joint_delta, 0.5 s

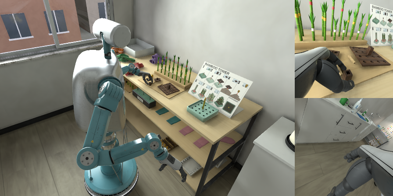R joints -30 41 36 129 29 -74 41, 324 -502 58, 0 0 -100, 82 -58 0, 96, tips 15 -12 123, 21 106 124, 4 106 125. L joints -9 30 33 96 82 -57 4, 425 433 33, 31 -70 -64, -92 -40 0, 20, tips 15 -22 124, 15 -71 125, 6 -43 75. Torso joints 295. Base. Camera 75 -986 879, 19 80 -57, 98 -21 2

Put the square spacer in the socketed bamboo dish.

Rt500500500i500500500 L502499498499498502500492t500495500i500506500m501500500
